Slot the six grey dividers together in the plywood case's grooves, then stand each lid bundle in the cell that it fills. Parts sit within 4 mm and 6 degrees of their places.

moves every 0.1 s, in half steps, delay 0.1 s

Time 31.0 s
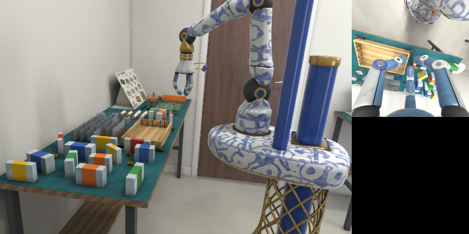C516 R510555561500600500463500407019t500482647i515509646m485509646e578458527

B539469575
B541468579
B542467582
B543466584
B543465585
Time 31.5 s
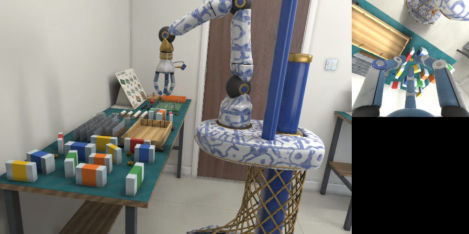C516 R487555557500600500490500400021t500481647i516509646m484509646e563458543

B543466584
B542467582
B541468579
B538469574
B535471569
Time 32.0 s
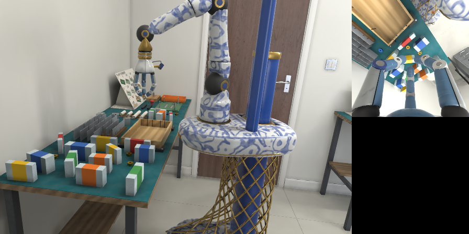C516 R464555545500600500523500403021t500481647i516509646m484509646e537458557

B532473564
B529476556
B525480548
B520484540
B515487531
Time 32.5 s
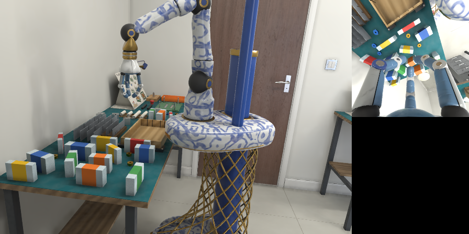C516 R452555535500600500540500408021t500481647i516509646m484509646e524458560

B510490521
B505495510
hold
hold
hold
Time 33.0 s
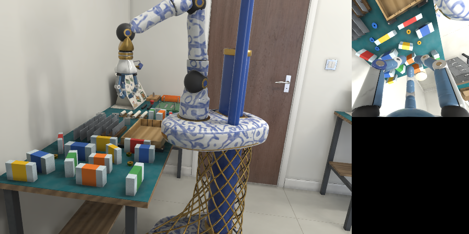C516 R450555531500600500545500411021t500481647i516509646m484509646e518458560

hold
hold
hold
E490505
E464518
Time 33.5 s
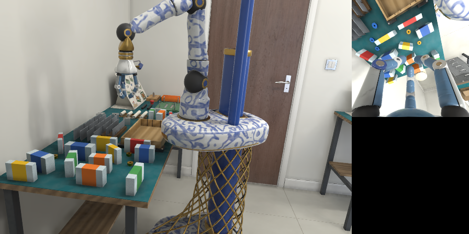C516 R450555531500600500545500411021t500481647i516509646m484509646e518458560

E432534
E407547
E402550
E419541
hold
